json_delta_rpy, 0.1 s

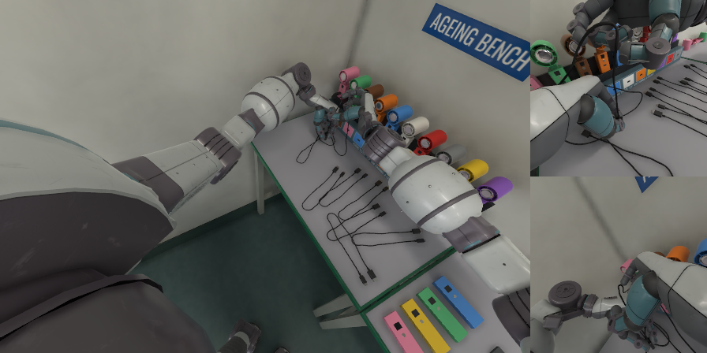R 800 193 229, 20 91 -37, 97 -13 22, 32, tips 24 22 137, 24 95 139, 9 54 93. L 797 197 77, -28 -28 -92, -66 75 -3, 0, tips 21 -48 152, 24 -71 154, 9 -56 79. Base. Camera 107 40 743, 48 31 -82, 54 -84 0

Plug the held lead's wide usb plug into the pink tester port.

{"right": {"position": {"x": -4.8, "y": -15.9, "z": 3.9}, "rotation": {"roll": -0.2, "pitch": 0.0, "yaw": -0.1}}, "left": {"position": {"x": -0.1, "y": -0.2, "z": 0.6}, "rotation": {"roll": 0.1, "pitch": -0.2, "yaw": -0.2}}}
